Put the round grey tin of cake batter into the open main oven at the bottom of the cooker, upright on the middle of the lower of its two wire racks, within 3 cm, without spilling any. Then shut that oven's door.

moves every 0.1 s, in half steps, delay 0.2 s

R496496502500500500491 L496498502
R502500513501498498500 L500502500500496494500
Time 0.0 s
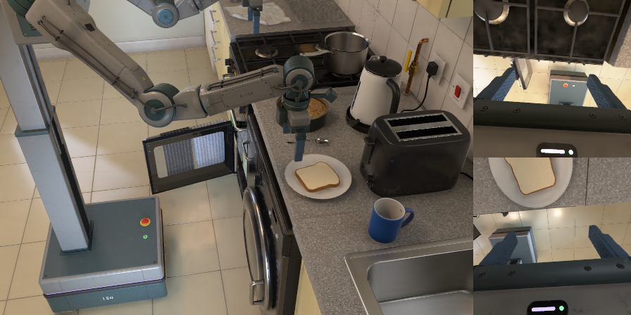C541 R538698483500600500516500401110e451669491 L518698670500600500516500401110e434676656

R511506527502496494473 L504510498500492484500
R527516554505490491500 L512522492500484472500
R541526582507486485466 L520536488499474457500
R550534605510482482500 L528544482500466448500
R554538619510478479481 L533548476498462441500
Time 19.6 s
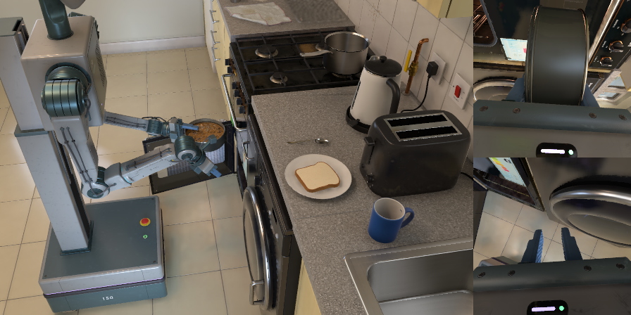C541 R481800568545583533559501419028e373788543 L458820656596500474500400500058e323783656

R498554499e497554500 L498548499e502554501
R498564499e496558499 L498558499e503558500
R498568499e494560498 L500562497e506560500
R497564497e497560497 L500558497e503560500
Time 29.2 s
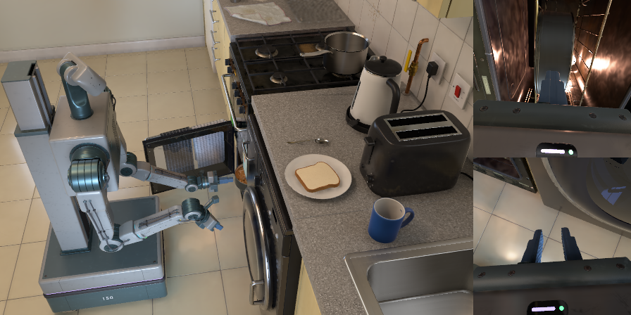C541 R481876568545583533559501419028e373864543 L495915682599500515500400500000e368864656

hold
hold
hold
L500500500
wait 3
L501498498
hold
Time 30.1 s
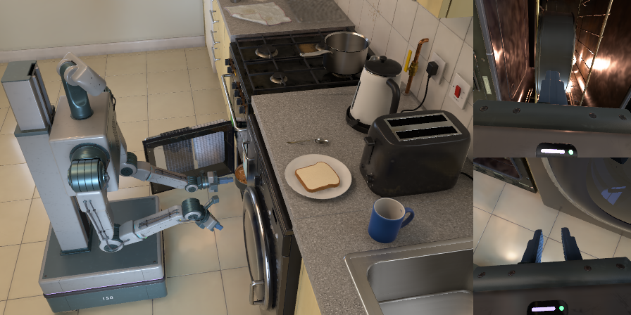C541 R481876568545583533559501419028e373864543 L495915682599500515500400500000e368864656

hold
L506502500
L512506502
L517508501500500503500
L519506503
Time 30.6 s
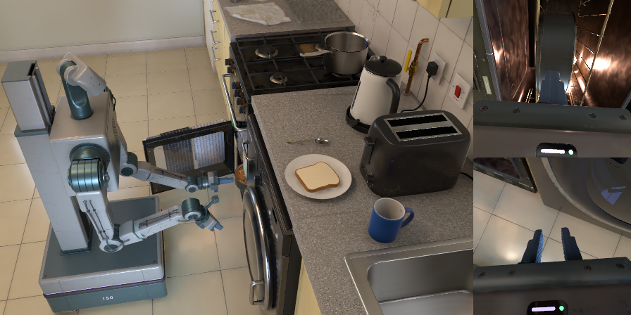C541 R481876568545583533559501419028e373864543 L496915682599500515500400500000e368864656

L519502503
L520498504500500503500
L520496504
L520494504500500503500
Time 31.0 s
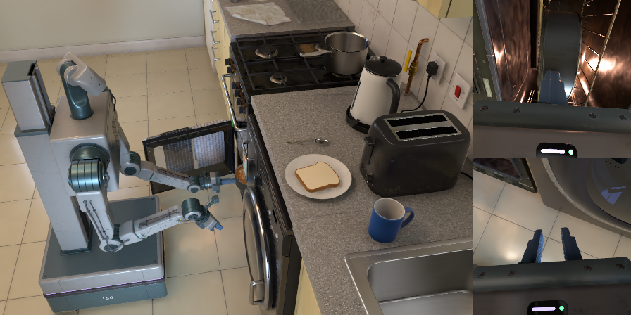C541 R481876568545583533559501419028e373864543 L499917682599501515501400500000e372864656

L519494503
L520494501499500502500
L521492502499500502500
L521492502
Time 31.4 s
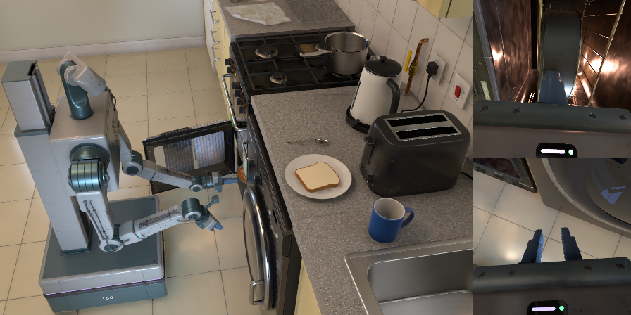C541 R481876568545583533559501419028e373864543 L501917683599503515503400500000e375863657

L520492504500500503500
L519494503
L520494504
L520494504
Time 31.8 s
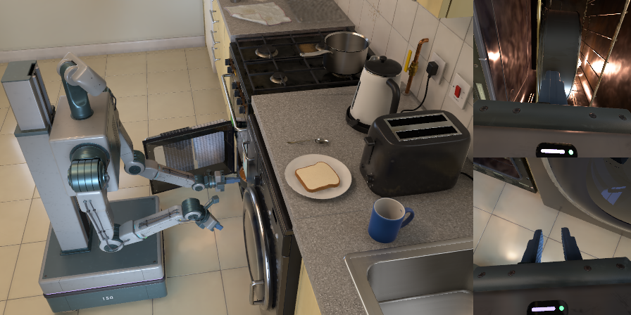C541 R481876568545583533559501419028e373864543 L504916683599504515504400501000e377863657

L521494502499500502500
L520494501
L520494501
L519494503500500503500
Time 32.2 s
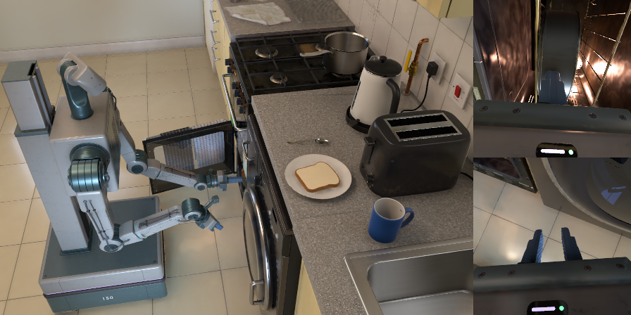C541 R481876568545583533559501419028e373864543 L507916684599505515505400501000e380862657

L519494503
L519492503
L520492504
L520492504
